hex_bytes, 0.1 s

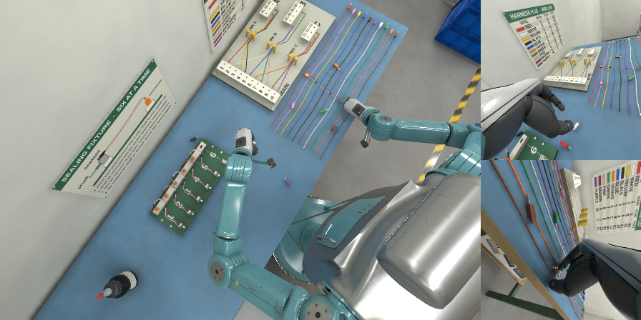R 446 1124 447, 34 83 44, -77 -2 64, 10, tips 15 29 124, 15 64 126, 6 44 74. L 44 981 257, 33 94 9, 27 0 -96, 13, tips 15 -27 124, 16 -67 125, 6 -44 74. Base. Camera 1139, 0 98 20, 100 0 0

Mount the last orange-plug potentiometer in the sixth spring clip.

800800800800800800FFF8008507F580D7BA7E9800800800800800800800800800DB8800800800800800800800800800800800800
